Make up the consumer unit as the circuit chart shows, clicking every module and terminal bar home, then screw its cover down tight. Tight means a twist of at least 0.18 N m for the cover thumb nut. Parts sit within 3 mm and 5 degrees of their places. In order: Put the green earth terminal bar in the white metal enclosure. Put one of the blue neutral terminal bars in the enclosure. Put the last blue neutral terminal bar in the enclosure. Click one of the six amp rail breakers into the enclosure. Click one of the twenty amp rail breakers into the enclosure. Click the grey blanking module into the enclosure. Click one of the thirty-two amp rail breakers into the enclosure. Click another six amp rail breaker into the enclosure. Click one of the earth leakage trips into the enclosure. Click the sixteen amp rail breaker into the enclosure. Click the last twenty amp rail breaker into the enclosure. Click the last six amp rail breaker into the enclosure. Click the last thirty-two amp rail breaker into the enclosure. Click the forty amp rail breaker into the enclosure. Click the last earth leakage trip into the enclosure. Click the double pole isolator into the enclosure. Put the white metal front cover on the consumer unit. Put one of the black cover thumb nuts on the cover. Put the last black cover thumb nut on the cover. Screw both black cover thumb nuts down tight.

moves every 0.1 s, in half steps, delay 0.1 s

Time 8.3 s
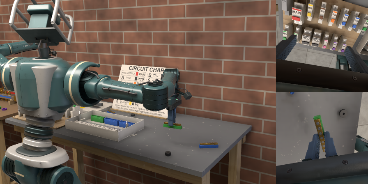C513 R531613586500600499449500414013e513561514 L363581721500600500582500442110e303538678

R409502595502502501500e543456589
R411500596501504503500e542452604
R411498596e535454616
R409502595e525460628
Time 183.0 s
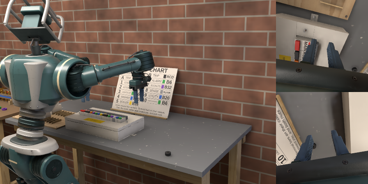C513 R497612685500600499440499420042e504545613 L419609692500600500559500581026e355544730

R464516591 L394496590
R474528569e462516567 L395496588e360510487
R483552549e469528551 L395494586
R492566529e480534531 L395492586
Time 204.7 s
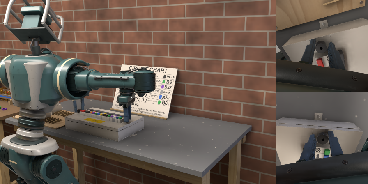C513 R483621631500600500477500403028e504558560 L413621681500600500585500552029e359549730

R500500500500480500500 L498500495500392500500e500494500
R501500498500558500500 L497500497500392500500
R501500498500600500500e497496497 L499500497500392500500
R499500497500608500493 L499500496500408500489
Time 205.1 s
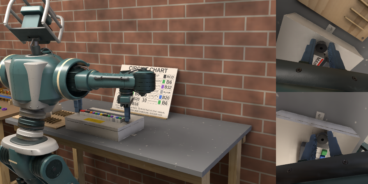C513 R483621631500600500476500403025e504558560 L412621680500600500523500597029e359548730

R499500497500608500504 L501500498500480500500
R497500497500606500500 L501500503500558500500
R496500499500608500500 L501500504500598500500
R496500499500594500510 L502500505500606500500e501494498
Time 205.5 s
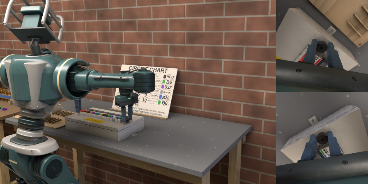C513 R483621630500600500414500448025e503558559 L412621680500600500525500597023e359549730

R500500500500520500504e498496499 L502500505500608500500
R502500501500442500500 L503500503500610500500
R505500504500400500500 L503500503500608500500
R503500503500392500500 L503500503500592500510
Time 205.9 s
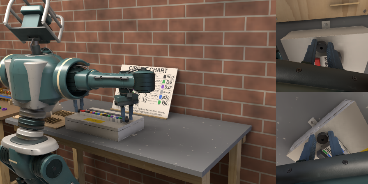C513 R483621630500600500415500447029e503558559 L413621681500600500586500551023e359548730

R503500503500394500500 L502500501500520500505
R501500503500392500500 L498500499500442500500
R502500505500394500500e500494506 L497500497500402500500
R501500504500406500489 L497500497500392500500
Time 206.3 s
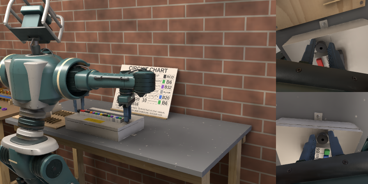C513 R483621631500600500468500405029e503558559 L413621681500600500590500544028e359549730

R499500502500480500500 L497500497500392500500
R499502497500560500500 L497500497500394500500e501496498
R499500497500600500500 L499500496500392500500
R499500497500610500500e496498494 L499500496500406500490
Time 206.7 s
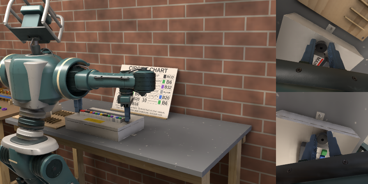C513 R483621631500600500476500403023e504558560 L412621680500600500523500597028e359549730

R497500497500610500500 L500500500500480500500
R497500497500610500500 L499500504500558500500
R496500499500608500500 L501502504500598500500
R496500499500592500510 L501502504500606500493e501496498
